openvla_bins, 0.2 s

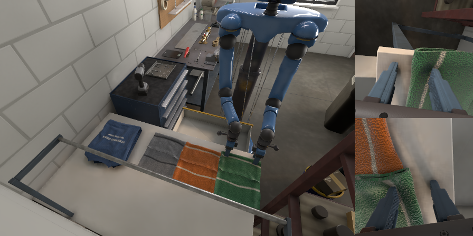R 349 238 1216, -6 80 59, 35 -54 76, 51. L 524 282 1171, -6 81 59, -36 53 -77, 51. Base. Camera 1902, -2 -68 -74

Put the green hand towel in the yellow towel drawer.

128 128 128 128 128 128 138 128 129 128 128 128 128 137 128 128 128
